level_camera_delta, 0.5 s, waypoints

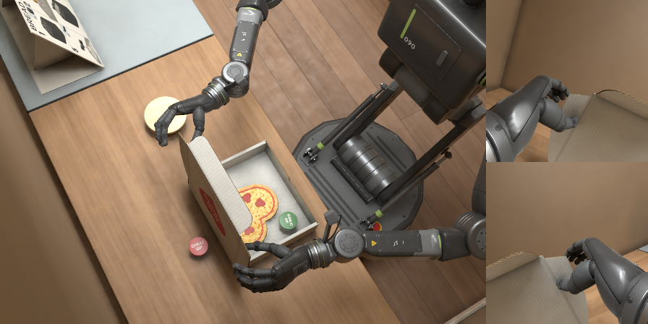R -66 1231 597, -21 29 -93, -93 -35 10, 48, tips 15 16 124, 21 78 125, 4 78 125, -13 78 122, -27 81 109. L 89 1232 331, -91 30 28, 38 35 86, 47, tips 15 -16 124, 21 -78 126, 4 -78 126, -12 -79 121, -28 -81 109. Base. Camera 1464, 6 91 41, 100 -7 0

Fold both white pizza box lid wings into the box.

R520501466500510500499t500500500i500500500m500500500r500500500l500500500 L480500534500490501501t500500500i500500500m500501500r500501500l500500500 B500500500
